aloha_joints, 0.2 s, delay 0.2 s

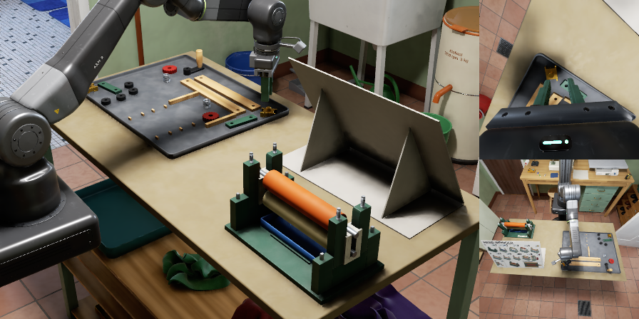R joints -10 64 41 0 75 59, 762 54 81, -1 0 -100, -76 -65 1, 33. Torso joints 499. Base. Camera -288 -1275 890, 50 70 -51, 81 -59 -1
[-0.168, 1.124, 0.717, 0.001, 1.306, 1.027, 0.30, 0.499, 0.000, 0.000, 0.000]

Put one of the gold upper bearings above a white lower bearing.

[-0.183, 1.193, 0.632, -0.001, 1.319, 1.017, 0.30, 0.499, 0.000, 0.000, 0.000]
